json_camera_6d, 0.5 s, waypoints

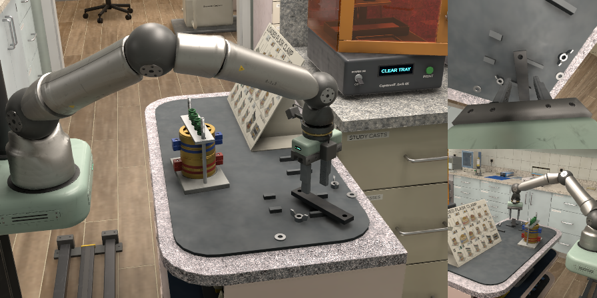R 205 78 1357, 3 90 44, 79 -29 54, 47. Base. Camera 741, -3 -90 -44
{"arm": {"position": [0.205, 0.078, 1.357], "rotation": [-0.606, -0.333, 0.722, 0.795, -0.285, 0.536], "gripper": 0.047}, "base": [0.000, 0.000, 0.000]}

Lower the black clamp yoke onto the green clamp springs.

{"arm": {"position": [0.205, 0.114, 1.375], "rotation": [-0.606, -0.334, 0.722, 0.795, -0.285, 0.536], "gripper": 0.047}, "base": [0.000, 0.000, 0.000]}
